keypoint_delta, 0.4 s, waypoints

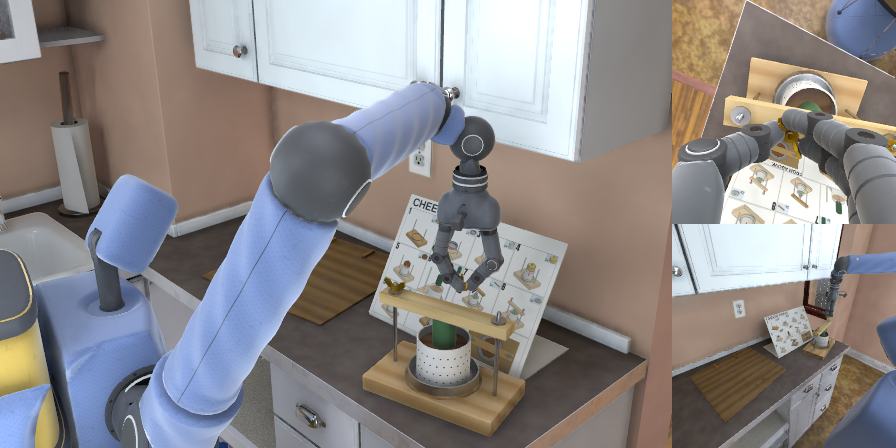R 215 640 1247, 0 100 0, -88 0 47, 5, tips 0 -11 176, 15 7 175, -15 26 179. Base. Camera 1826, -1 39 92, 100 3 0

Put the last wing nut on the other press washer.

R514512496500500512504500489t500504498i500495498m500498500 B500500500
